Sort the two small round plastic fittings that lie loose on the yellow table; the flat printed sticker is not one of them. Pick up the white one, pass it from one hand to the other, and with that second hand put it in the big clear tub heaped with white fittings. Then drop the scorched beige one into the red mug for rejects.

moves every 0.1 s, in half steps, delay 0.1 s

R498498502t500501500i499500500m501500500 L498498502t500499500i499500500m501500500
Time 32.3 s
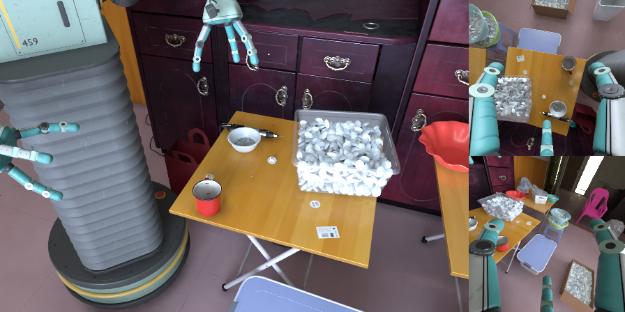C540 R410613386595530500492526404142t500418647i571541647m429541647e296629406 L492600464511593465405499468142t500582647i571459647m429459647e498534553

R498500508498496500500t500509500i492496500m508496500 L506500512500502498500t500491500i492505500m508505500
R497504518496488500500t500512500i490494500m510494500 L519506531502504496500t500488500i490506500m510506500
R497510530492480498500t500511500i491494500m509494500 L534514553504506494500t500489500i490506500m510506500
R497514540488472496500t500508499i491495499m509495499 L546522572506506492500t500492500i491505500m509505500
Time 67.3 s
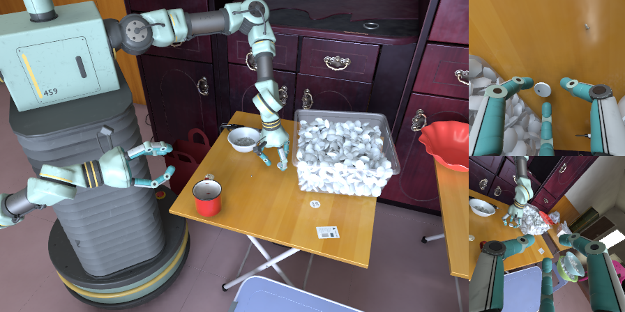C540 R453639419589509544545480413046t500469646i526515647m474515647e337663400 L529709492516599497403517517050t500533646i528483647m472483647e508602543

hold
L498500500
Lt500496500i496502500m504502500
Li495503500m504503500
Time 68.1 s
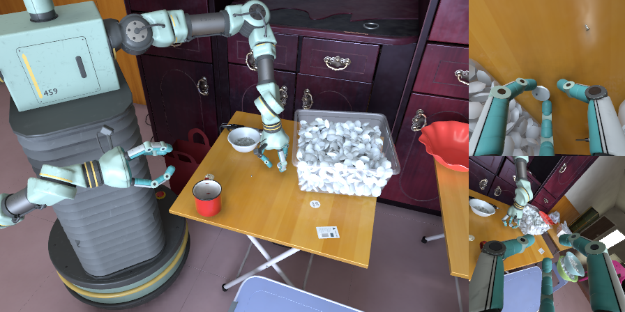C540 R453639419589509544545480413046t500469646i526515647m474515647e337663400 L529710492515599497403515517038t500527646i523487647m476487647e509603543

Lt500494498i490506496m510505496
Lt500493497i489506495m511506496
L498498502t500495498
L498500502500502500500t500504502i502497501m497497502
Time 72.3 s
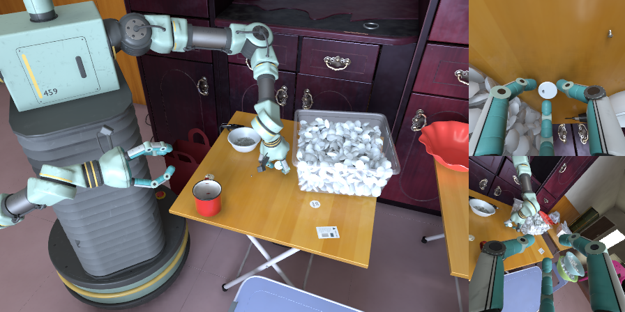C540 R453639419589509544545480413046t500469646i526515647m474515647e337663400 L530710491521593531402520507037t500525647i523487647m477486647e511616531

Lt500495500i495503500m504503500
Lt500495500i495503500m505502500
Lt500499500i498501499m502501499
Lt500496498i494504497m507504497
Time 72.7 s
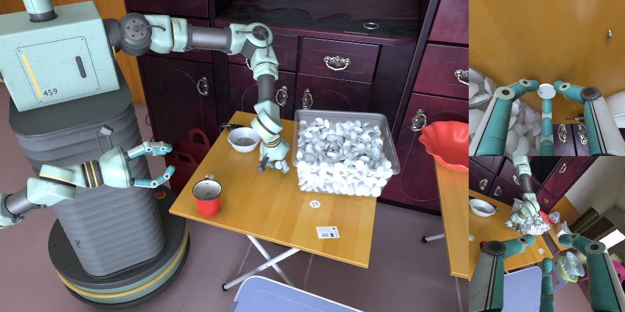C540 R453639419589509544545480413046t500469646i526515647m474515647e337663400 L530710491521593531402520507029t500521647i520488648m479488647e511616531

Lt500493497i490506495m511506495
Lt500492496i488507494m512507494
Li489507495
Lt500495498i493504497m509505496
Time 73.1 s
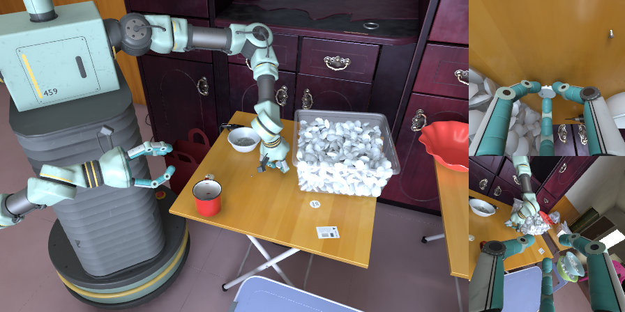C540 R453639419589509544545480413046t500469646i526515647m474515647e337663400 L530711491522593531402520507023t500519645i516491645m481490646e511616531

Lt500496499i495503498m507504497
hold
L492496502m508504497
L482496503
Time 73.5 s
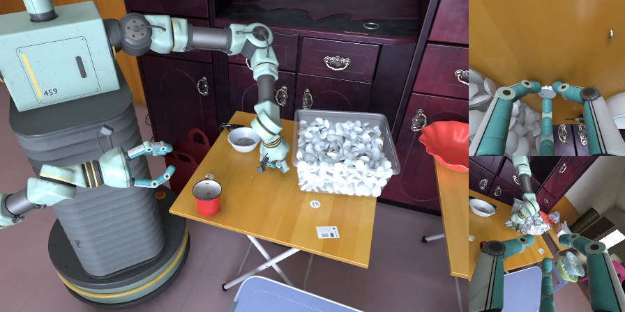C540 R453639419589509544545480413046t500469646i526515647m474515647e337663400 L530710491522593531402520507023t500519646i516490645m481490646e511616531

L472496505
L466496507
L468496507
L472496505500502500500t500497499i496502499m506503497
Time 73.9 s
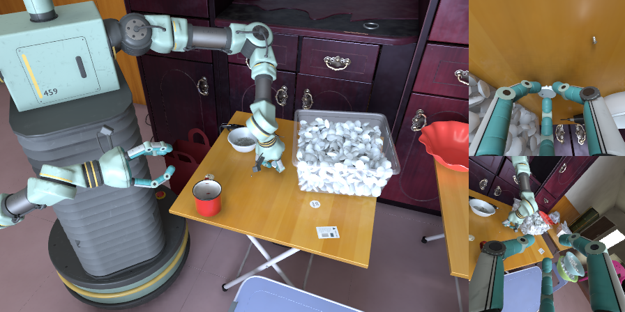C540 R453639419589509544545480413046t500469646i526515647m474515647e337663400 L525710492522593531402521507023t500519646i516490645m481490647e511616532

L482496503t500499500i499501500m502501499
Lt500501500i501500500m499500500
L496496502502502500500t500502500i502499500m498499500
Lt500503500i503498500m497498500
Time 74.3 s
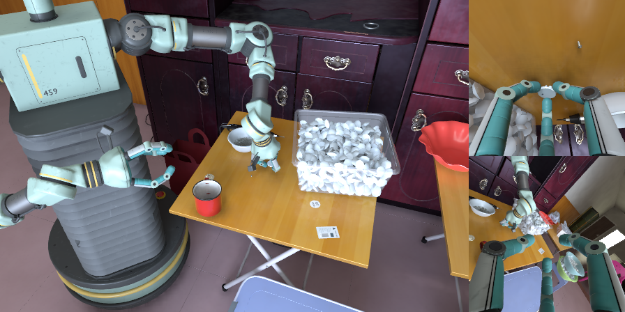C540 R453639419589509544545480413046t500469646i526515647m474515647e337663400 L523710493522592531402520508026t500520646i517490646m480489647e511616533

Lt500504500i504498500m496497500
Lt500509500i507496500m494496500
Li507496500m495497500
Lt500507501i505497501
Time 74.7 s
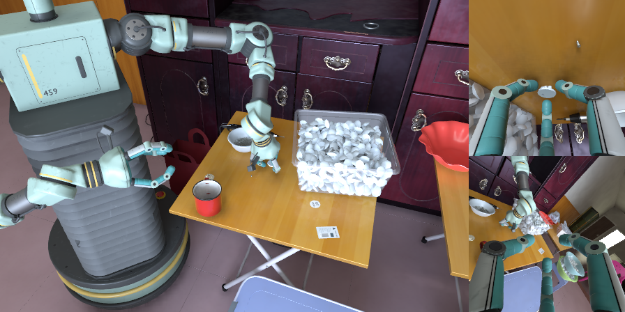C540 R453639419589509544545480413046t500469646i526515647m474515647e337663400 L523710493522592532402520509037t500526646i523487646m476486647e511616532

Lt500506501
hold
Lt500505501i501500500
L498500502498500502500t500505501
L500500504494500504500
L502500506488500510500t500504502
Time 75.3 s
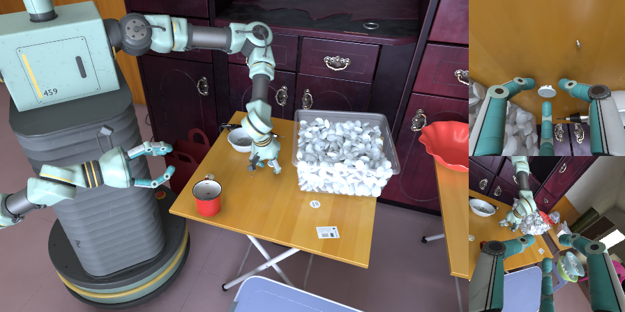C540 R453639419589509544545480413046t500469646i526515647m474515647e337663400 L523710493521593531402520509045t500530646i526485646m473485647e511615533

L504498508480500513500t500504502
L504498510473500517500
L506500512471500519500
L506500512469500521500t500503501
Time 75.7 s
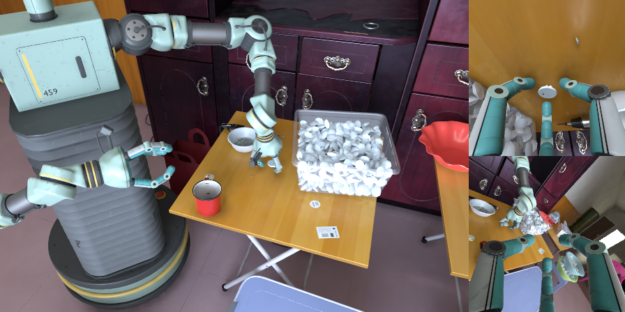C540 R453639419589509544545480413046t500469646i526515647m474515647e337663400 L524710493514597520401513507046t500532647i527485646m473485647e510609538

L506500512471500519500
L506500510475500515500
L504498508482500511500t500499500
L502498504486500510500t500498499
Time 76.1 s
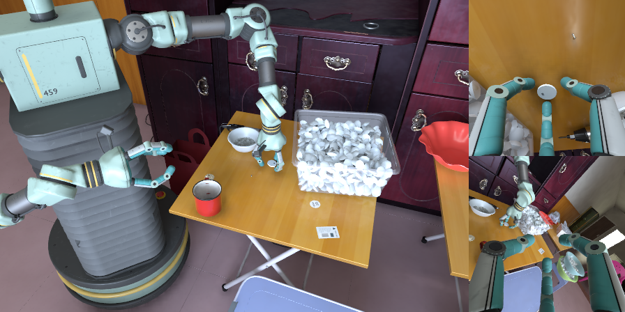C540 R453639419589509544545480413046t500469646i526515647m474515647e337663400 L524711495503600504400503506048t500534648i527485646m473485647e509603542

Lt500497499
hold
hold
hold
